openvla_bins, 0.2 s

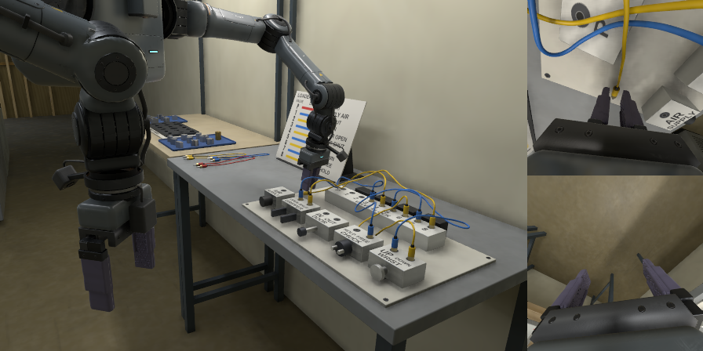R -188 139 543, -1 95 30, 23 -29 93, 94. L 141 31 1265, -14 89 43, -71 21 -67, 22. Base. Camera 456, 1 -95 -30

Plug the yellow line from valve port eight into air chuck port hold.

128 128 128 128 128 128 255 127 135 131 120 134 124 59 128 128 128
